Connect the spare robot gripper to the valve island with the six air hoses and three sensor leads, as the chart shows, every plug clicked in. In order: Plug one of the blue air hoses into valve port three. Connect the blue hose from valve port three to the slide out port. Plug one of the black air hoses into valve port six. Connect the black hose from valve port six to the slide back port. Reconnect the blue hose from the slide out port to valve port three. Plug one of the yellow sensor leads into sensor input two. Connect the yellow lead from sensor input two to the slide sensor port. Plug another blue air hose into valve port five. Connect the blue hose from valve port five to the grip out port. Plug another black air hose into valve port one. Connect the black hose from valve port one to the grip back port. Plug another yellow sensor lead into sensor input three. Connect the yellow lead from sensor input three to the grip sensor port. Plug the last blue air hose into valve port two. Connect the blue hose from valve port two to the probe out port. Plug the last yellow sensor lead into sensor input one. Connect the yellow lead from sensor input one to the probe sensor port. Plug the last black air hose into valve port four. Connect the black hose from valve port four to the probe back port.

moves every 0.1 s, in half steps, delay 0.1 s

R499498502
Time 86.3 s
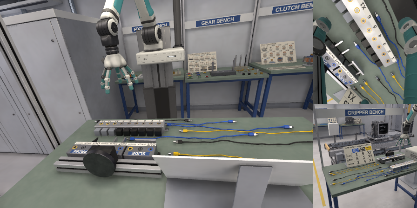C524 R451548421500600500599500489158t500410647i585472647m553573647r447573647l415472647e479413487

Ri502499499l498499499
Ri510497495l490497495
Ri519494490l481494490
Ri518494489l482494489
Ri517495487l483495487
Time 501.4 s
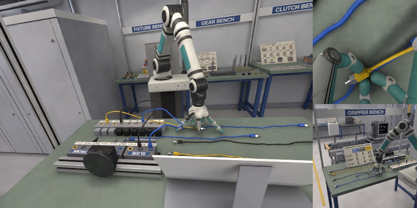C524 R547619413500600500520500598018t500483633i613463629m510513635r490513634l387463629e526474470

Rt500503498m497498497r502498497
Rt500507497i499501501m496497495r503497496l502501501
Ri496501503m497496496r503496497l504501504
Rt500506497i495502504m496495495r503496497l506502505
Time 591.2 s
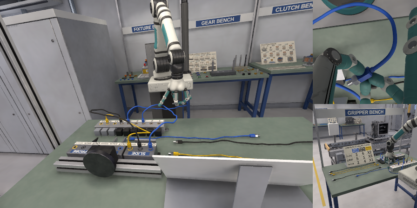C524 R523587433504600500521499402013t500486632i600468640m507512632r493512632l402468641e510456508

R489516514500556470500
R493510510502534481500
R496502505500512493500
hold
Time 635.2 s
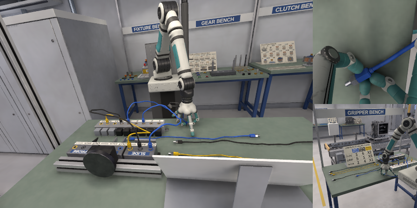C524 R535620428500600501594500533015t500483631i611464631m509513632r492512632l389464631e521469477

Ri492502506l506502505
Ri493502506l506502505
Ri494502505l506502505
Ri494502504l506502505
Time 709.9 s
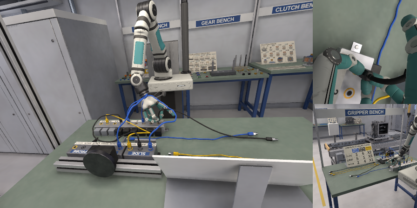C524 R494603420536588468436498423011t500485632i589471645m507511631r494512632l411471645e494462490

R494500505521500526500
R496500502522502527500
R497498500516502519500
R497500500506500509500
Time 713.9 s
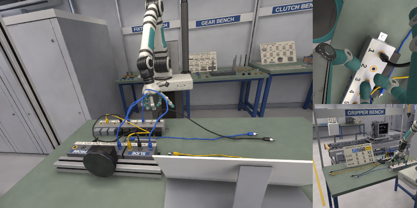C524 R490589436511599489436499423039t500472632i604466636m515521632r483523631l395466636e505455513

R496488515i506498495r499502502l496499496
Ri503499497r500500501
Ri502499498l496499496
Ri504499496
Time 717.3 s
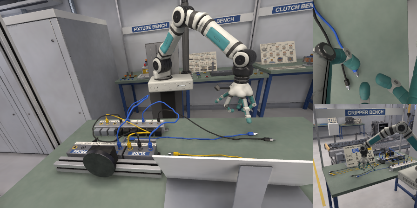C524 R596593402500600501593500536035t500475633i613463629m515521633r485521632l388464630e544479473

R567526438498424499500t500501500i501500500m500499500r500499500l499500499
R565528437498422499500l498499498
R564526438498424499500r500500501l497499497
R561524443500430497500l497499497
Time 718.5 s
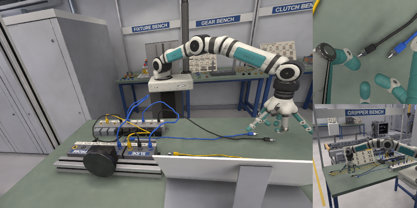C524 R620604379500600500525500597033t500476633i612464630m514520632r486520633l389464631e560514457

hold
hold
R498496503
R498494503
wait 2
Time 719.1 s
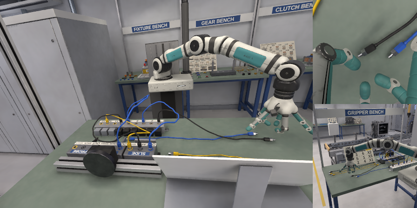C524 R620603379500600500525500597033t500476633i612464630m514520632r486520633l389464631e560513457

hold
R493510502500502500500t500501500m500499500r500499500
R488524503r501498500
R482538501500502500500t500502499i501500499m499499499r501498499l499500499
R480544500498504499500t500501500m499499500r501499500l498499498
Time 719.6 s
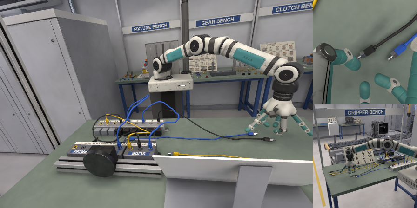C524 R619607379500600500526500597031t500476633i612464630m514519632r486519633l389464631e559514456

R480548503498504499500i502499498l497499497
R483544502500504500500m500500501l497499497
R489534502i502499498l499500498
R496522502
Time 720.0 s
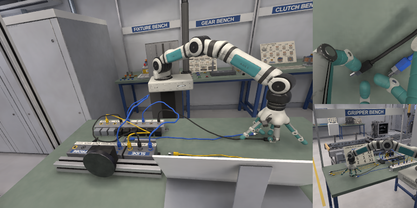C524 R615618379500600501529500596030t500477633i613463629m513519633r487518632l388464630e559517455

R498510503l498499498
hold
hold
Rl499500499
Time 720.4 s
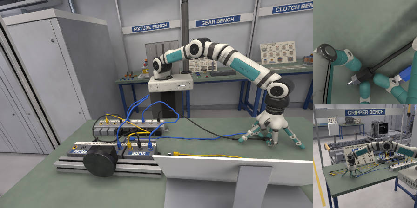C524 R615620379500600501529499596030t500477633i613463629m513518633r487518633l388463630e559518455

hold
hold
R499498502l498499498
Rt500501500m500499500l498499498
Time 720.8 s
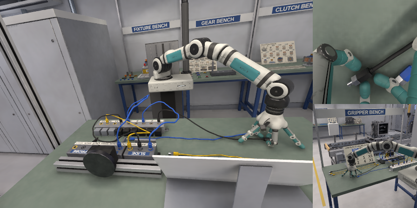C524 R615620379500600500529500596030t500477633i613463629m513519633r487518633l389464631e559517455

Rt500504500m498496500r502497500
Rt500505500m497496500r503496500
Rt500505500m497496500r503496500
Rt500505500m497496500r503496500
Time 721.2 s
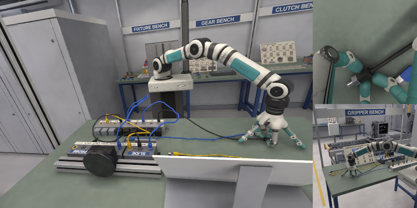C524 R615620379500600500529500596021t500482633i613463629m511515633r489515633l387463629e559518455

Rt500505500m497496500r503496500
Rt500500499m499499499r500499499
Rt500503497i499500501m498497497r502497497l501501501
Rt500506494i495501504m496495495r503495495l504502504
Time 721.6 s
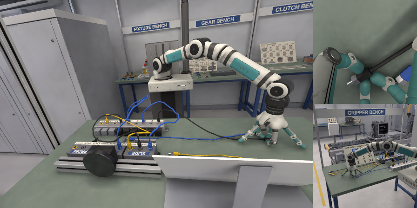C524 R615620379500600500529500596017t500483633i613463629m510513633r490514633l388463630e559518455

Rt500508494i492502507m496494495r504494495l506502506
Ri494502505l506502505
Ri494502505l506502505
Ri494502505l506502505
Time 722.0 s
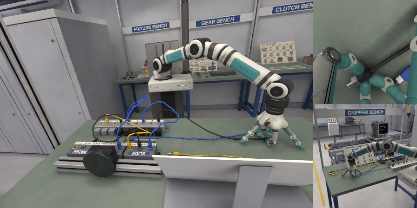C524 R615620379500600500529500596013t500485631i606465635m507512631r492512631l393465634e559517455

Ri494502505m499495497r501495497l506502505
Rl506502505
Rt500507496m499494497l506502505
R499496504t500509494m498492496r502493496
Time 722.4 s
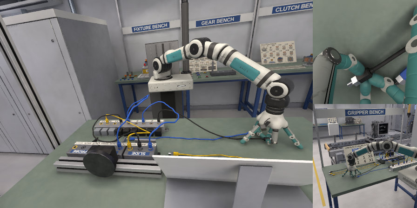C524 R615620379500600500529500596013t500485631i604466637m507512631r492512631l395466636e559517455

R499490504m498492495r503492495
R491476506502502501500t500510494m498491495
R478460509502502504500
R464444515501504508500
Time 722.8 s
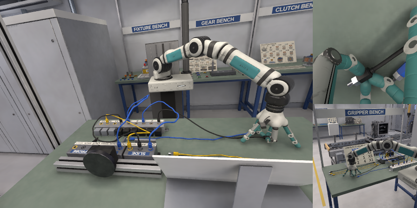C524 R613615380499600501530500595013t500486631i601467639m507512632r493513631l401468641e558513456

R447436520502508514500
R438432523502510517500
R431432525503510520500t500509493i499501501m498490494r502491495
R427432527503510520500
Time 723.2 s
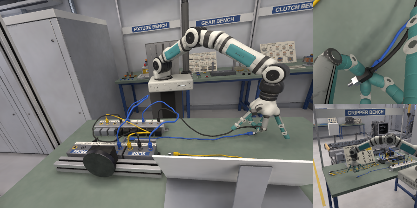C524 R601602384488599502536502593012t500486631i600467640m507512632r493513631l402468641e553500460

R425432526502510521500
R425430526502510521500
R427430527500510520500
R427434527500514520500
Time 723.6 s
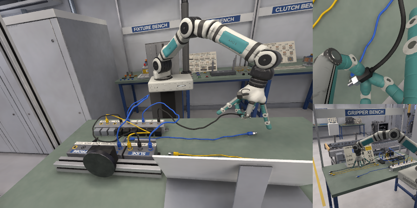C524 R585587390474596504542507590012t500486631i600468640m507512632r493512632l402468641e547488465

R432440527498518519500m499490493r501490494
R445454523494528515500
R459468521488540513500
R474484521482552511500
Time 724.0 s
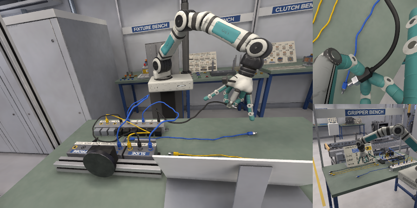C524 R573577395465593506559517579012t500486632i600468640m508511632r493512632l402468641e543481470

R486494519477562508500
R491500518474568505500
R492500517474570505500
R491502518474570505500
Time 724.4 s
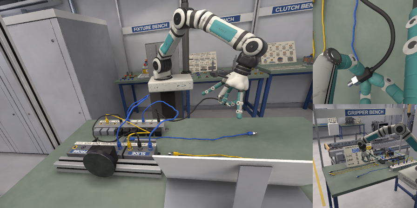C524 R571577398463593506587532538012t500486632i600468640m508511632r493512632l402468641e542479472

R491502518474570505500
R491502518472570504500
R492502517472570504500r500490494
R491502518473568502500
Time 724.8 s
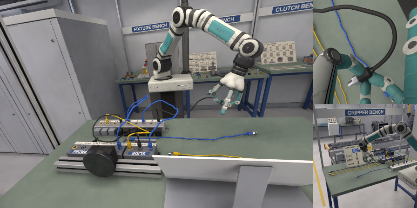C524 R569578402463593507591537483012t500486632i600468640m508511632r493512632l402468641e541476474

R491504518474568498500
R488506519474568488500
R487508520474566481500
R487508520478564476500
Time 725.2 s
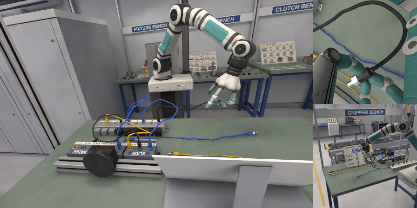C524 R568580405473596505572523435012t500486632i600468640m508511632r492512632l402468641e536472479

R489510522482566471500
R487510520485566466500m500490494r499490495
R486510522488566466500
R486512522494566465500
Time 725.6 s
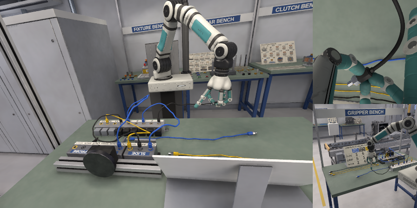C524 R566583409497600501534502406012t500486632i600468640m508511632r492512632l402468641e528466485

R486512522498564466500
R478512523501556468500
R467514527502548474500
R447516533503532482500
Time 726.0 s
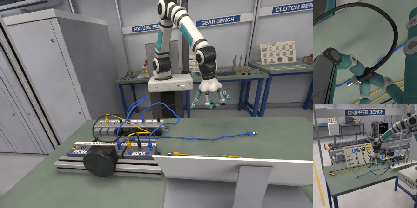C524 R562586414519598497492498400012t500486632i600468640m508511632r492512632l402468641e521462491

R431518538503518490500
R419520541
R413522545
R409522547500500500500
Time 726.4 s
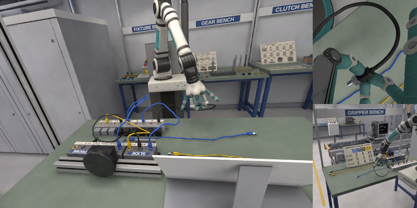C524 R546591422524597496483500401012t500486632i600468640m508511632r492512632l402468641e514459496

R409522547m501490494
R413526542
R420530540t500511492m495492493r505492493
R435538529
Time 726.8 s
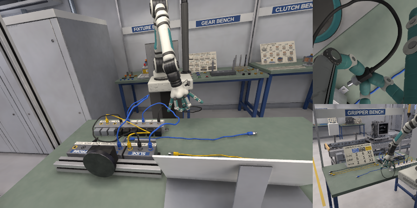C524 R528597432524597496483500401012t500486631i600468640m508511632r492512632l402468641e509458499

R451546515
R462546497
R470538480
R473526469
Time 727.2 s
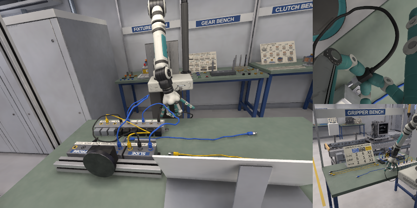C524 R519606431524597496483500401012t500486631i600468640m507512632r493512632l402468641e507461490

R471514465
R475504471
R483502480
R492500491
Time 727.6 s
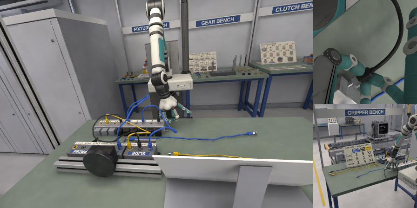C524 R515609425524597496483500401012t500486631i600468640m507512632r493512632l402468641e505464484

hold
hold
hold
R492508507
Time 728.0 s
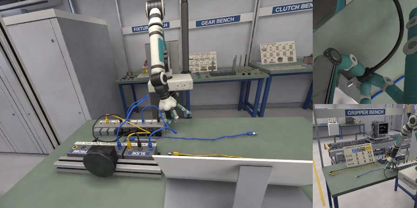C524 R514609424523597496483500401012t500486631i600468640m507512632r493512632l402468641e505464484

R489514512
R482512511
R475504506
R480498503
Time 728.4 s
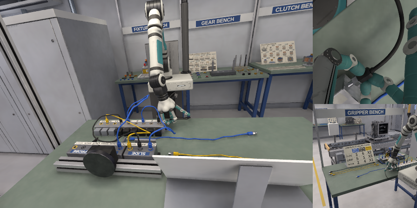C524 R511611426523597496483500401012t500486631i600468640m507512632r493512632l402468641e503464483

R488494499
R490492497
R490490497
R487488498
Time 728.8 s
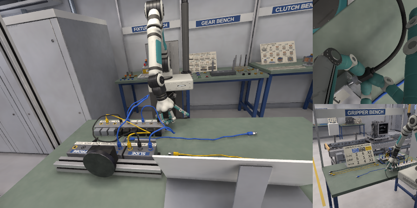C524 R510610426523597496483500401012t500486631i600468640m508512632r494512632l402468641e503464483

R487486498
R488488499
hold
hold
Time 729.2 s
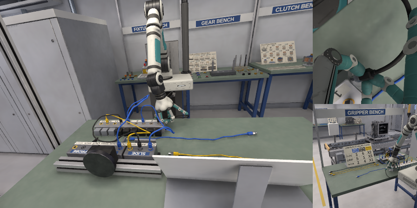C524 R509609425524597496483500401012t500487631i600468640m508512632r495513632l402468641e503464484

hold
hold
R492496497
R490494493
R489492492
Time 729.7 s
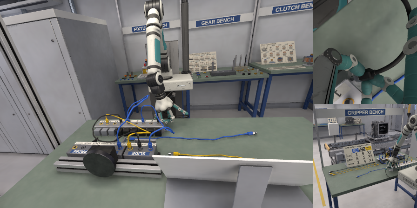C524 R509609425524597496483500401012t500487631i600468640m508512632r495513632l402468641e502464484

R489490494
R490492497498500499500
hold
hold
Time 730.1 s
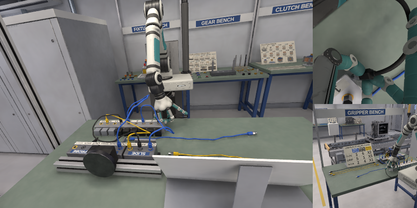C524 R508608424524597496483500401012t500486631i600468640m508512632r495513632l402468641e502464485

hold
R492496501
R489492502
R486490502
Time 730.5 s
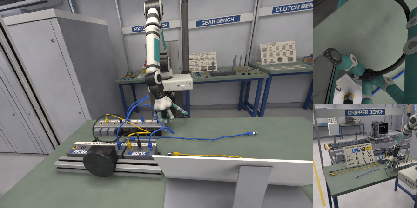C524 R508607424524597496483500401012t500486632i600468640m508512632r496513631l402468641e502463485

R488492503
R490496503
hold
hold
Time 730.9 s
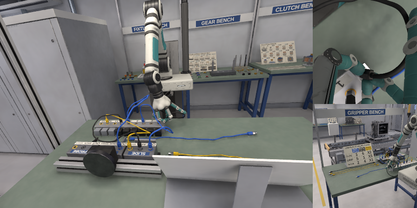C524 R506606424524597496483500401012t500486632i600468640m508512632r495513631l402468641e502463486

R500496503
R504492505
R514486515500500497500
R522478524498500493500
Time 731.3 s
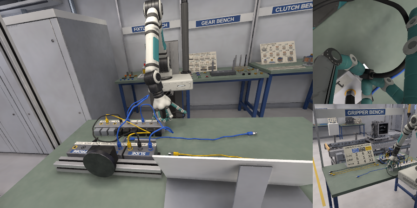C524 R508605425525597496483500401012t500486632i600468640m508512632r495513631l402468641e502462487

R527464538497500488500
R525450547496500482500
R516434545497500475500
R507422540496500469500
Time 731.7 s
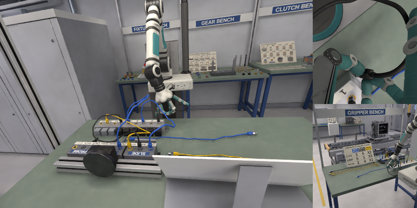C524 R514595434536593494483500401012t500486632i600468640m508512632r495513631l402468641e504458500

R492414534496500472500
R478410529497500478500
R464408521499500484500
R452410514500500490500
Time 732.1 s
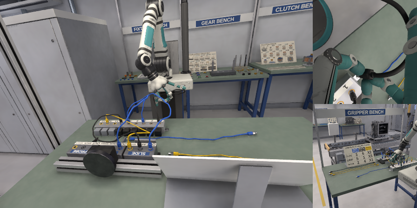C524 R510576439551586491483499401012t500486632i600468640m508512632r495513631l402469641e506455516

R444412508501502496500
R439416501502504501500
R434426491502510501500
R428438479502518501500
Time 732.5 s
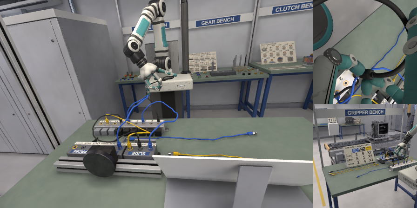C524 R498558440552585489479500402012t500486632i600468640m508512632r495513631l402469642e509455523

R421454465502526501500
R417464454500534503500
R413470449500538503500
R414472448500540500500
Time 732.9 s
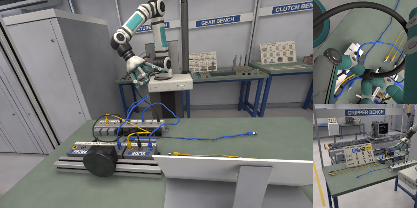C524 R480550430547585478457500410012t500486632i600468640m508512632r495513631l403469642e506455519

R419476441498540499500
R425480436497540500500
R437486427496540499500
R444492418494542498500
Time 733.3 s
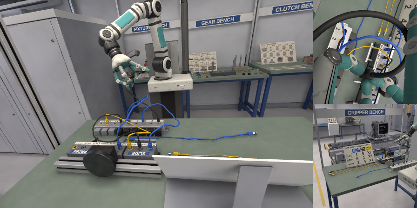C524 R464546416540584464433500426012t500486632i600468640m507512632r495513631l404468642e499456512

R449496411491542498500
R452498411491540498500
R452500411491540496500
R455502411489538494500
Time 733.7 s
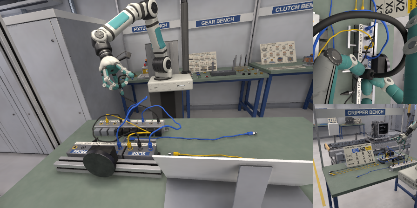C524 R453546396530581449413500450012t500486632i600468640m507512632r495513631l403466642e493459503

R455512413486536495500
R457524417485532496500
R464542425487526498500
R469554431488522499500
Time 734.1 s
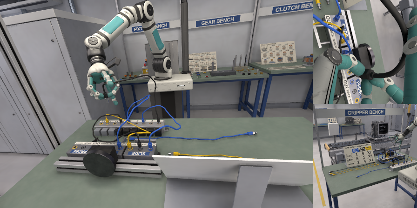C524 R443551377519575436404501472012t500486632i600468640m507512632r495513631l402468641e486463493

R475564446488518499500
R481570463490514500500
R490576483
R500582497497502500500
